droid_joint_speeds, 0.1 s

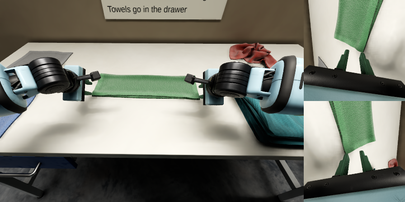R joints 123 43 -98 108 48 -68 -13, 633 -194 846, 65 0 -76, 76 -2 65, 30. L joints 117 50 -89 105 49 -65 -27, 651 250 848, 66 -1 -75, -75 2 -66, 30. Torso joints 315. Base. Head 0 46. Camera 223 0 1217, 70 0 -72, 0 -100 0

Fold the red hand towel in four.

[0.13, 0.16, 0.08, 0.12, 0.30, -0.10, -0.19, 0.73, 0.14, 0.13, 0.08, 0.11, 0.30, -0.17, -0.17, 0.73, 0.000, 0.000, 0.000, 0.00, 0.00, 0.00]
